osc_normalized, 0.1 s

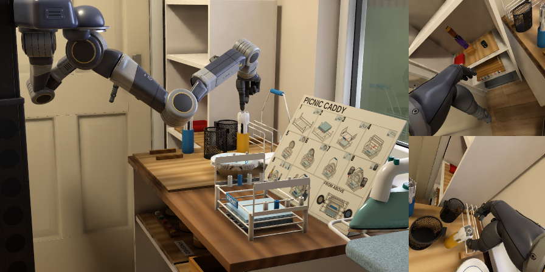R 638 -204 199, 11 13 -99, 66 73 17, 56, tips 15 11 124, 24 83 125, 6 82 125, -10 40 66, -22 39 60. L 405 221 176, 0 0 -100, -100 0 0, 96, tips 15 12 123, 21 -106 124, 4 -106 125, -13 -107 122, -28 -104 102. Base. Camera -526 -1711 530, 54 81 -23, 83 -55 0

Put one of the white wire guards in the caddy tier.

[0.005, 0.003, -0.018, 0.000, 0.000, 0.000, -0.17, 0.000, 0.000, 0.000, 0.000, 0.000, 0.000, 0.000, 0.000, 0.000, 0.000, 0.000, 0.000, 0.000, 0.000, 0.000, 0.000, 0.000, 0.000, 0.000, 0.000, 0.000, -1.00, 0.000, 0.000, 0.000, 0.000, 0.000, 0.000, 0.000, 0.000, 0.000, 0.000, 0.000, 0.000, 0.000, 0.000, 0.000, 0.000, 0.000, 0.000]
